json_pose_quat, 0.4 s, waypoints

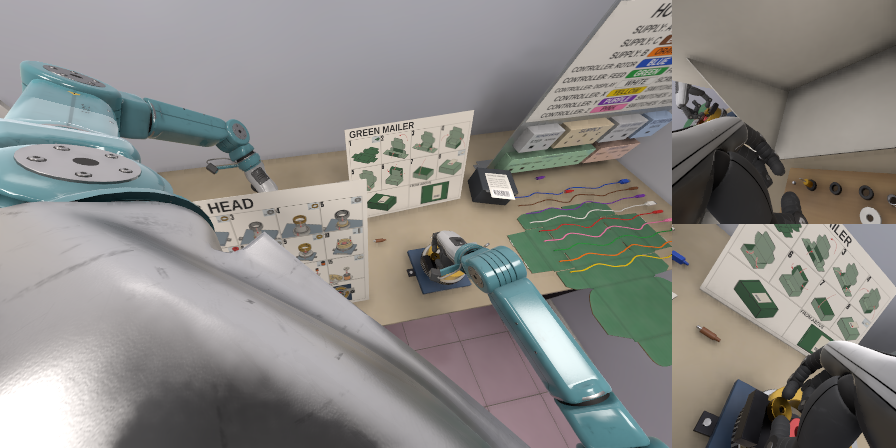R 449 -14 101, 0 0 -100, 83 56 0, 9, tips 14 30 107, 19 65 108, 7 44 67. L 282 461 106, 0 0 -100, 4 100 0, 11, tips 17 -28 107, 18 -66 107, 6 -44 74. Base. Head 39 58. Camera 86 44 674, 41 33 -85, 63 -78 0
{"right": {"position": [0.449, -0.014, 0.101], "rotation": [0.002, 0.469, 0.883, 0.000], "gripper": 0.009, "thumb": [0.014, 0.030, 0.107], "index": [0.019, 0.065, 0.108], "middle": [0.007, 0.044, 0.067]}, "left": {"position": [0.282, 0.461, 0.106], "rotation": [0.000, -0.021, -1.000, 0.002], "gripper": 0.011, "thumb": [0.017, -0.028, 0.107], "index": [0.018, -0.066, 0.107], "middle": [0.006, -0.044, 0.074]}, "base": [0.000, 0.000, 0.000], "head": [0.681, 1.017]}

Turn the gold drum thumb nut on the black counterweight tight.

{"right": {"position": [0.449, -0.015, 0.100], "rotation": [0.000, 0.341, 0.940, -0.003], "gripper": 0.012, "thumb": [0.013, 0.028, 0.107], "index": [0.018, 0.067, 0.107]}, "left": {"position": [0.282, 0.460, 0.106], "gripper": 0.012, "index": [0.018, -0.066, 0.108]}}
